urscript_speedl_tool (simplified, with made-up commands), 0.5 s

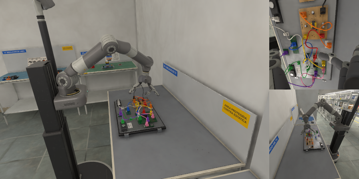R 39 562 1330, -16 99 1, 99 15 6, 114, tips 0 -115 162, 30 123 158, 0 23 160, -30 126 155. Base. Camera 739, -2 36 93, 100 6 0

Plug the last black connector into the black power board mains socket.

speedl(in_tool([-0.074, -0.055, -0.016, -0.29, -0.05, -0.07]), a=5)
rq_move(62)
set_thumb([0.000, 0.000, 0.000])
set_index([0.000, 0.000, 0.000])
set_middle([0.000, 0.000, 0.000])
set_ring([0.000, 0.000, 0.000])
set_base([0.000, 0.000, 0.000])
